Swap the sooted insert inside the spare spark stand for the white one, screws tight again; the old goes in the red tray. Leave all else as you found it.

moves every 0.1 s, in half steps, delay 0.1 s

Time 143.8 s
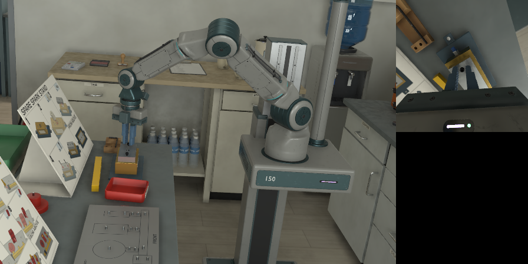C520 R455670661500600500582500442015e525569628

R500502500500624502500
R500500500500618502500
R502500500500576500500
R500500500500532500500
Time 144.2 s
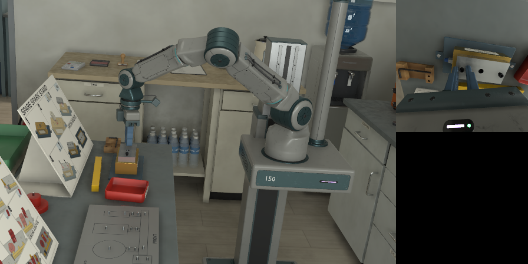C520 R455670661499600500521500402015e524573622

hold
hold
hold
hold
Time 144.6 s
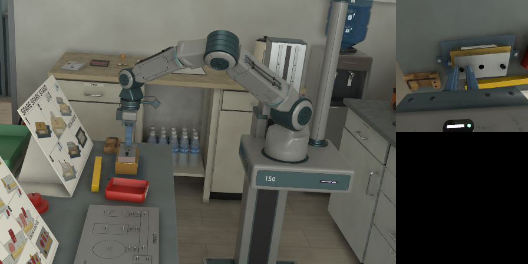C520 R455670661500600500507500400015e524574621

hold
R500502500
hold
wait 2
R500500500500450500485
